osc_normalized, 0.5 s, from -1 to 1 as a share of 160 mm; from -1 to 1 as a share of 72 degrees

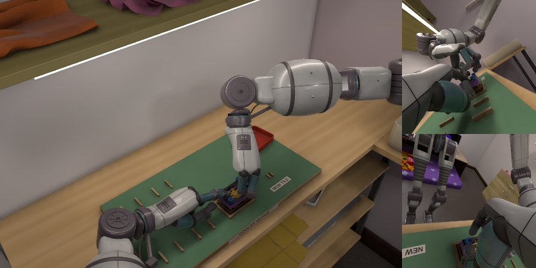R 587 -30 73, 0 0 -100, -77 64 1, 10, tips 24 37 133, 26 80 135, 9 55 93. L 623 92 24, -1 -61 -79, 0 79 -61, 0, tips 44 -96 117, 40 -136 150, 7 -50 80. Base. Camera 135 471 799, 61 -48 -63, -64 -77 -3

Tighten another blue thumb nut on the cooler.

[0.000, 0.001, -0.033, -0.003, 0.003, 0.008, 0.87, 0.000, 0.012, 0.000, 0.001, -0.024, 0.000, 0.000, 0.000, 0.000, 0.000, 0.000, 0.000, 0.000, 0.000, 0.000, 1.00, 0.000, 0.000, 0.000, 0.000, 0.000, 0.000, 0.000, 0.000, 0.000, 0.000, 0.000, 0.000]
